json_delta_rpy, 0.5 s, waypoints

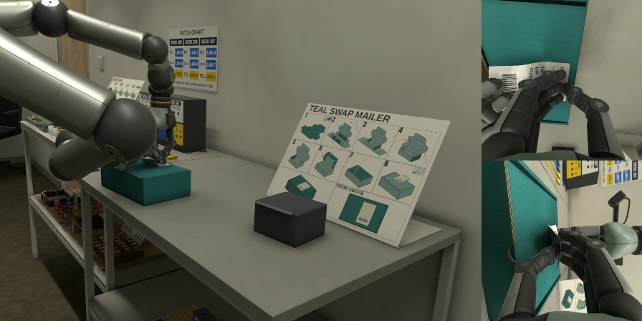R 560 -7 117, 87 41 -27, 27 4 96, 0, tips 0 -9 145, 23 3 146, 0 4 147, -23 2 145. L 641 2 95, -2 0 -100, 100 4 -2, 0, tips 0 9 144, 23 -3 146, 0 -6 147, -23 -2 146. Base. Camera 19 -1036 367, 65 72 -22, 75 -66 4

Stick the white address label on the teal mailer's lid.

{"right": {"position": {"x": -0.2, "y": 0.2, "z": 0.2}, "thumb": {"thumb_x": 0.0, "thumb_y": 6.8, "thumb_z": -3.3}, "index": {"index_x": 0.0, "index_y": -2.9, "index_z": -1.2}, "middle": {"middle_x": 0.0, "middle_y": -9.5, "middle_z": -4.6}, "ring": {"ring_x": 0.0, "ring_y": 0.4, "ring_z": -0.2}}, "left": {"position": {"x": -0.2, "y": 0.2, "z": -5.7}, "thumb": {"thumb_x": 0.0, "thumb_y": -18.2, "thumb_z": -9.7}, "index": {"index_x": 0.0, "index_y": 10.2, "index_z": -5.1}, "middle": {"middle_x": 0.0, "middle_y": 13.2, "middle_z": -5.4}, "ring": {"ring_x": 0.0, "ring_y": 10.6, "ring_z": -4.4}}, "base": {"forward": 0.0, "left": -0.1, "turn_left": 0.0}}
